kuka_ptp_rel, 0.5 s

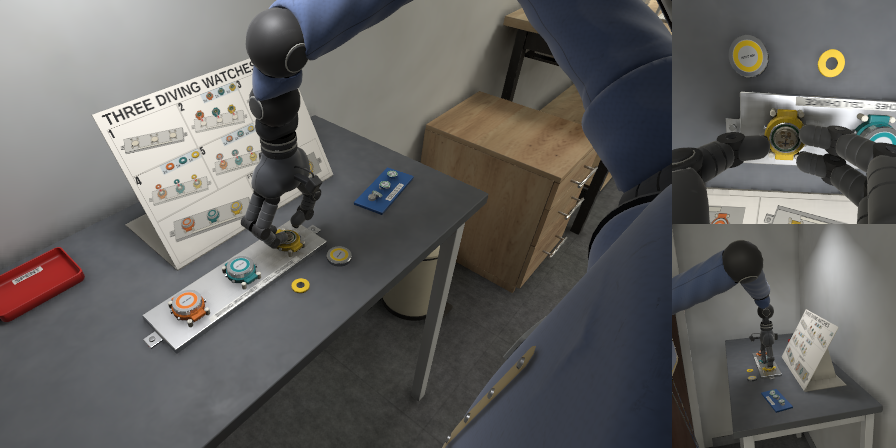R joints 117 35 -116 124 -70 13 86, 627 -145 925, 0 0 -100, 0 100 0, 27, tips 0 -26 159, 15 24 160, -15 24 160. Torso joints 608. Base. Camera 109 281 1511, 51 -56 -65, -74 -68 0

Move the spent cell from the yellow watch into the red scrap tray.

PTP_REL {A1 -0.99, A2 -0.06, A3 -0.27, A4 -0.11, A5 0.30, A6 -1.09, A7 -0.08}
GRIP(24.0)
SET_thumb({thumb_x 0.0, thumb_y 2.7, thumb_z -0.5})
SET_index({index_x 0.0, index_y -2.5, index_z -0.8})
SET_middle({middle_x 0.0, middle_y -1.9, middle_z -0.6})
